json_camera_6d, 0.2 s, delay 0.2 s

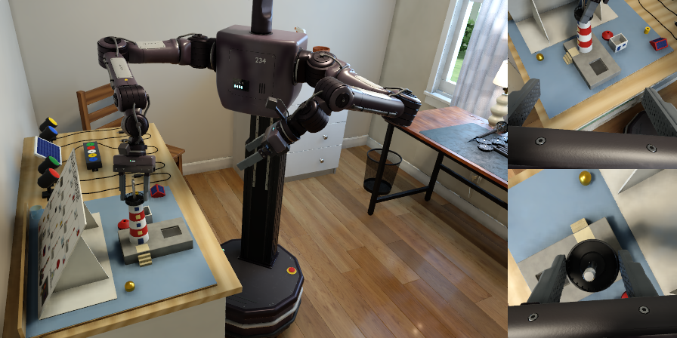R -348 80 1182, -3 99 10, -100 -3 -5, 55. L -20 -36 1098, -80 46 38, 17 -45 88, 110. Base. Camera 879, 5 -87 -50
{"right": {"position": [-0.348, 0.080, 1.182], "rotation": [0.045, 0.104, -0.994, -0.998, -0.029, -0.048], "gripper": 0.055}, "left": {"position": [-0.020, -0.036, 1.098], "rotation": [-0.580, -0.765, -0.279, 0.165, -0.446, 0.880], "gripper": 0.110}, "base": [0.000, 0.000, 0.000]}

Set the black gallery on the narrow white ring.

{"right": {"position": [-0.348, 0.081, 1.183], "rotation": [0.043, 0.106, -0.993, -0.999, -0.027, -0.047], "gripper": 0.075}, "left": {"position": [-0.020, -0.036, 1.098], "rotation": [-0.580, -0.766, -0.279, 0.165, -0.445, 0.880], "gripper": 0.110}, "base": [0.000, 0.000, 0.000]}
